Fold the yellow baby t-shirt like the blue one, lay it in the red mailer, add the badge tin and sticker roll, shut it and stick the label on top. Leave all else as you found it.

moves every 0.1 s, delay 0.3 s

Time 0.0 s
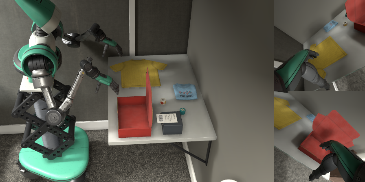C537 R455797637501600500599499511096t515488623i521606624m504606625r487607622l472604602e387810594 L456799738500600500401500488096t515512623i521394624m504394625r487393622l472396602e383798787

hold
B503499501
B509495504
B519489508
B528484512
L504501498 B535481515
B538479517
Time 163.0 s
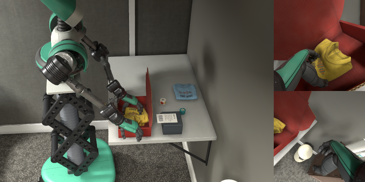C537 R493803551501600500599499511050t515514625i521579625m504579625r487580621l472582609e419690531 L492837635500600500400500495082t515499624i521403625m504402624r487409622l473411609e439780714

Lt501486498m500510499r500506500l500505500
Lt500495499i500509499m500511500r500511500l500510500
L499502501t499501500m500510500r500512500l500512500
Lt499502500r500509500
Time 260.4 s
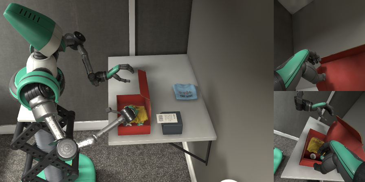C537 R486810589489596525526479594036t515521624i521572625m504572625r488573622l473575609e419782507 L489784660592538489461588473045t515484624i521424625m504423625r488422622l472421609e396764732

R508493490507515507500e491495490 L499500518492504509500
R508493490507515507500 L499500518492504509500
R508493491507514506500 L499500517492503509500
R508492491506514506500 L499499516492503509500
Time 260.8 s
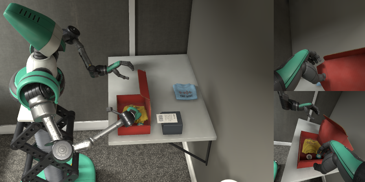C537 R489806585487592536547474584036t515521624i521572625m504572625r488573622l473575609e415781503 L488785667586547480449579466045t515484624i521424625m504423625r488422622l472421609e387757736

R509492492506515507500 L500500516492504508500
R509492492506515507500 L501500516492504509500
R509491492506514506500 L503500516492504509500
R509490491507514506500 L504500516492504509500
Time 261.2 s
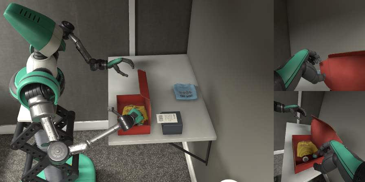C537 R492803582486588546563472572036t515521624i521572625m504572625r488573622l473575609e413780501 L487785673579554471439569461045t515484624i521424625m504423625r488422622l472421609e381752738

R510490492507515506500 L505501516492503509500
R510490492506515507500 L507500516493503509500
R511490492506514507500 L508501515493504509500
R511490492506514507500 L509501514492504508500
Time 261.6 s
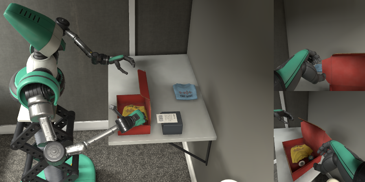C537 R496799579489582557579472555036t515521624i521572625m504572625r488573622l473575609e410778498 L488785679570559459429555457045t515484624i521424625m504423625r488422622l472421609e375746739

R511490493507515506500 L510501513492503508500
R512490494506515506500 L510501512492503509500
R512491495506514506500 L511501509492504509500
R513492496506514506500 L512501507492504509500
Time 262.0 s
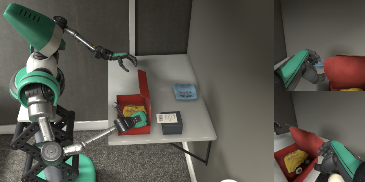C537 R500795576494575566591477535036t515521624i521572625m504572625r488573622l473575609e408776496 L490786685560562449420541456045t515484624i521424625m504423625r488422622l472421609e372744740

R513493498507515507500 L514501504493503509500
R514494500507515507500 L515501502493503508500
R513495502506514506500 L516501501493503507500
R513496504505513505500 L517501500493503507500
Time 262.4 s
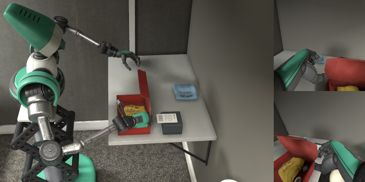C537 R506791574502569573597483514036t515521624i521572625m504572625r488573622l473575609e408774495 L495786688549562439414526456045t515484624i521424625m504423625r488422622l472421609e374745739

R512497506505511505500 L517501499495503506500
R511497507505510505500 L516501498496502506500e520497497
R510498507504509504500 L514501498496502505500e517498497
R509498507503507503500 L513500498496502504500
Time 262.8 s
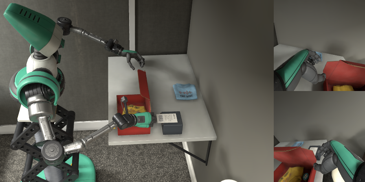C537 R512788575512562578599492491036t515521624i521572625m504572625r488573622l473575609e410776497 L502787688539560430410511459045t515484624i521424625m504423625r488422622l472421609e383746739

R507500506502506502500 L510502498497501503500
R505499504502505502500 L508500498498501502500
R502499502 L504500499499500502500
R501499501 L502499500499500501500
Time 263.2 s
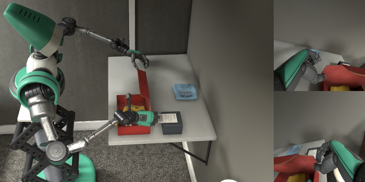C537 R516788578517558580598498480036t515521624i521572625m504572625r488573622l473575609e413780501 L507787687533558425408502461045t515484624i521424625m504423625r488422622l472421609e390746737

hold
hold
R500499500
hold
